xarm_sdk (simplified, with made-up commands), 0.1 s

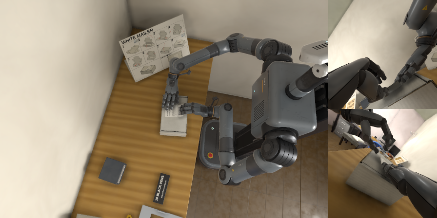R 522 -114 34, 4 28 -96, 8 96 28, 30, tips 58 103 74, 33 144 95, 6 155 99, -22 145 97. L 442 -19 119, 81 7 -58, -57 -10 -81, 19, tips 17 -27 123, 25 -63 124, 6 -62 124, -14 -63 121. Base. Camera 486 406 1309, 6 -33 -94, -99 -15 -1
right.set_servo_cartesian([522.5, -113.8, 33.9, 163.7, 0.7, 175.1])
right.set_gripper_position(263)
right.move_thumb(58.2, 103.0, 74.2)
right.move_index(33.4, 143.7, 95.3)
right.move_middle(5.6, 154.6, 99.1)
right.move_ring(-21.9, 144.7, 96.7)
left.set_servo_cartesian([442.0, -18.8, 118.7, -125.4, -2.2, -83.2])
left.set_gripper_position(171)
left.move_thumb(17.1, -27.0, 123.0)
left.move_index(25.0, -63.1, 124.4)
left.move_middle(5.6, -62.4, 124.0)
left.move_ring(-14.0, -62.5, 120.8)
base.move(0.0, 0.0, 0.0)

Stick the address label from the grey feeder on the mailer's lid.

right.set_servo_cartesian([521.4, -116.6, 23.5, 167.1, -0.3, 174.7])
right.set_gripper_position(122)
right.move_thumb(58.0, 103.1, 74.2)
right.move_index(32.5, 134.0, 104.7)
right.move_middle(5.6, 144.1, 110.1)
right.move_ring(-21.1, 141.1, 100.7)
left.set_servo_cartesian([430.8, -19.5, 119.8, -125.6, -2.1, -83.1])
left.set_gripper_position(161)
left.move_thumb(16.6, -29.0, 123.1)
left.move_index(25.1, -63.3, 124.4)
left.move_middle(5.6, -63.0, 124.0)
left.move_ring(-14.2, -62.4, 120.8)
base.move(-0.2, 0.0, 0.0)
